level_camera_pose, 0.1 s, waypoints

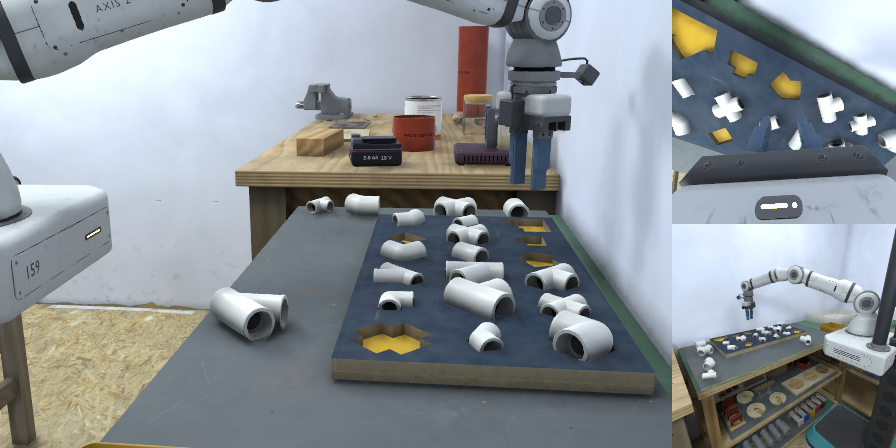R 273 189 1027, 0 100 1, 39 1 -92, 37. Base. Camera 349, 0 24 97, 100 1 0
R568547507500600501539501408037 B500500500

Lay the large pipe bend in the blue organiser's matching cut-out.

R567547508501600501539500408037
